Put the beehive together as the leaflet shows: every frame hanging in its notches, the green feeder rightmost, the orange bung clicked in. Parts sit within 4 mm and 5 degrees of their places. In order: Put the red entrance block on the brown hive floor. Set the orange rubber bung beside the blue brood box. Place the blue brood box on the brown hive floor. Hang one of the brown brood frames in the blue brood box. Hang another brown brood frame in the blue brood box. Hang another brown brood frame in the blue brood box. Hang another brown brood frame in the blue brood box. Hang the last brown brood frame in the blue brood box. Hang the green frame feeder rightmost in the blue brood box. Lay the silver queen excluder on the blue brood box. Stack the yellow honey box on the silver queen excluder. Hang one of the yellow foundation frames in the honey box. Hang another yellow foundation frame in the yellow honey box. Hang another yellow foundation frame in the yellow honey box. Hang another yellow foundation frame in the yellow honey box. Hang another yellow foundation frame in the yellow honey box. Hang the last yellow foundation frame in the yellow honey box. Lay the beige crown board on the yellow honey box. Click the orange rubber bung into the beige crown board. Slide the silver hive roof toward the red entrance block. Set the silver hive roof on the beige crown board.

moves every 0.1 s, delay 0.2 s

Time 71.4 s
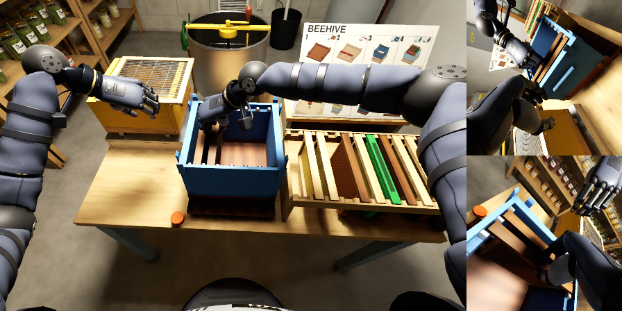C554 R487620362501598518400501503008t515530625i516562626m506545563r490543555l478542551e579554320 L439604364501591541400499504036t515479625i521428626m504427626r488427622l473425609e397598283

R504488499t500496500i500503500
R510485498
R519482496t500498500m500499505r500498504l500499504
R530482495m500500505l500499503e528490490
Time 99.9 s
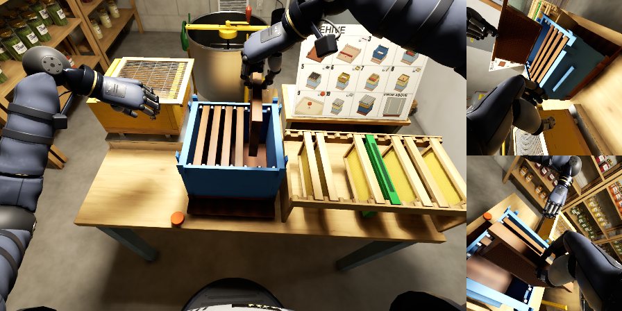C554 R515578361501598517400500505008t515531624i515562625m507545563r490543556l478542551e602541309 L438605364501591541400499504036t515479625i521428626m504427626r488427622l473425609e397598283

R501519498500499501500
R501528498500499501500
R501537498e504515498
R500542499500499500500e502516500
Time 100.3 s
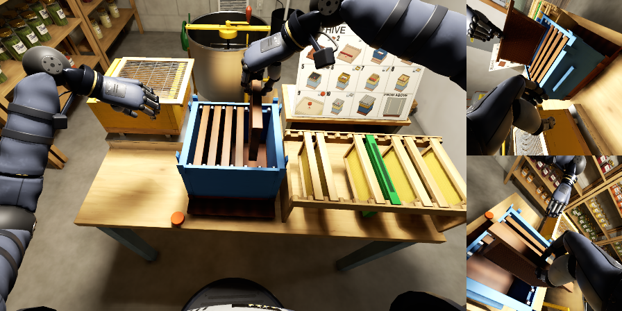C554 R515584360500599517400499503008t515531624i515562625m507545563r490543556l478542551e603543309 L439605364501591541400499504036t515479625i521428626m504427626r488427622l473425609e397598283

R500544500e500518500
R500543500
R500538500
R500533499t503520493
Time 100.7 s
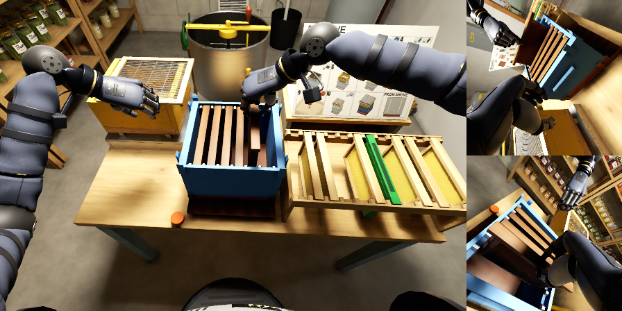C554 R515602360500599517400499502008t515531624i515562625m507545563r490543556l478542551e604550309 L439605364501591541400499504036t515479625i521428626m504427626r488427622l473425609e397598283

R500524499
R500517499
R500512500
R500509500
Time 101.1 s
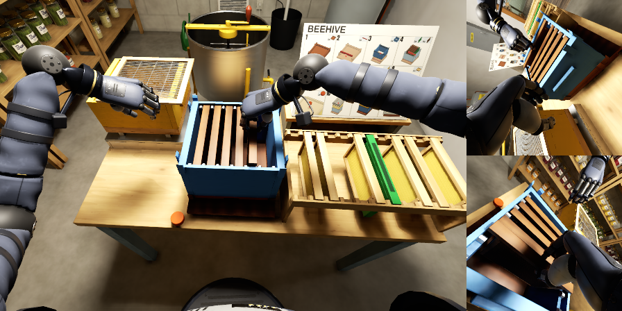C554 R515616360499599517400499502008t516531624i515562625m507545563r490543556l478542551e603558308 L439605364501591541400499504036t515479625i521428626m504427626r488427622l473425609e397598283

R500506500
R500503500
R500501499
R500500499
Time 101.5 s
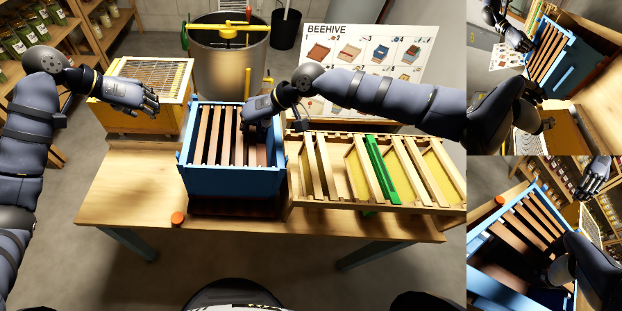C554 R515619360499599517400499502008t516531624i515562625m507545563r490543556l478542551e603560308 L438605364501591541400499504036t515479625i521428626m504427626r488427622l473425609e397598283

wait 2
Rt501510497i502490497
R500500500499500500500t500499500i500499500
R501500500500500500500t500498500i500501500
R501499500t500498500i500503500
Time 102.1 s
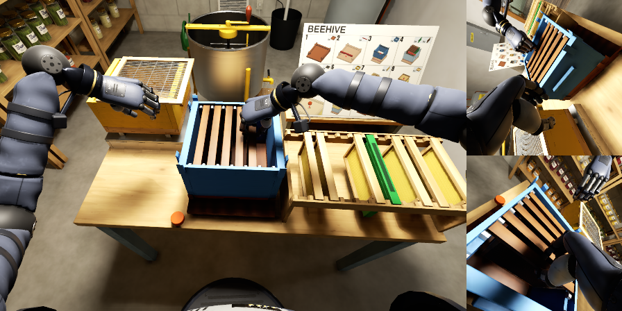C554 R515620360499599517400499502008t516531624i516563625m507545563r490543556l478542551e603560308 L439605364501591541400499504036t515479625i521428626m504427626r488427622l473425609e397598283

R501496500t500498500
R501493499
R505488499i500501500e506491497
R510483498t500499500m500499503r500498502l500499502
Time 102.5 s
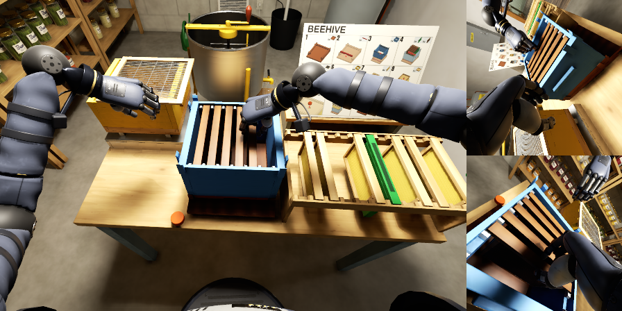C554 R515619360499599517400499502013t516528624i515566625m507545563r490543556l478542551e603560308 L439605364501591541400499504036t515479625i521428626m504427626r488427622l473425609e397598283

R521482495m500498507r500499504l500499503
R533485492m500498507r500498507l501497504
R545491490500501500500m500500506l501499505
R552497489t499499500m500500505r500500504e532496469
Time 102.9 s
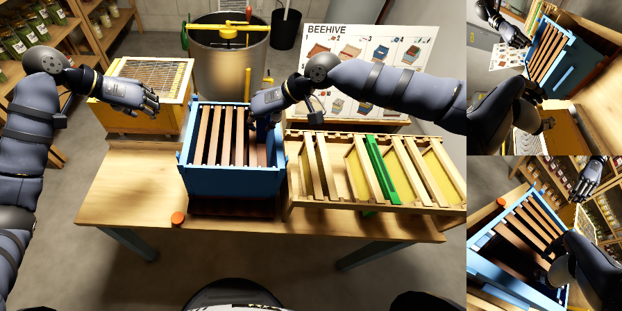C554 R522612359499598517400499502013t516527624i515567625m507544567r490542558l478541553e608557306 L439605364501591541400499504036t515479625i521428626m504427626r488427622l473425609e397598283

R554502488m500500502r500500502l500500503e531497466
R554504488m500500502r500500502e528499465
R554505488499501499500m500500502l500500502e525499465
R554504489r500500502
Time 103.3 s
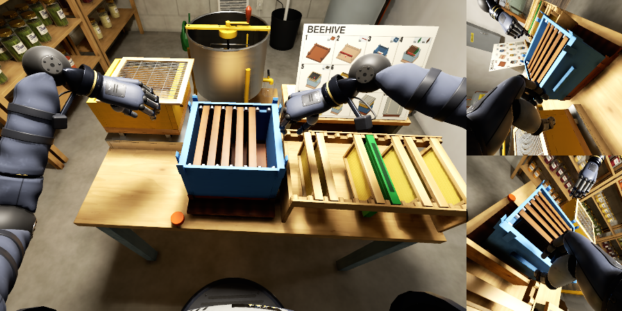C554 R544611354499598518400499503014t515526624i516567625m507543572r490541564l479539558e621555292 L438605364501591541400499504036t515479625i521428626m504427626r488427622l473425609e397598283

R554506488r500499501l500500501
R553508489500501500500r500499501
R553511489
R553513489
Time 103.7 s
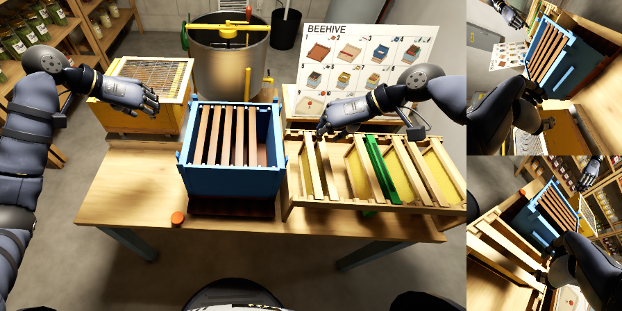C554 R568613349500598518400499504014t515526624i516567625m507543574r490541566l478539559e631555277 L438605364501591541400499504036t515479625i521428626m504427626r488427622l473425609e397598283

R552515489
R551516489499501499500
R548515489
R542513491
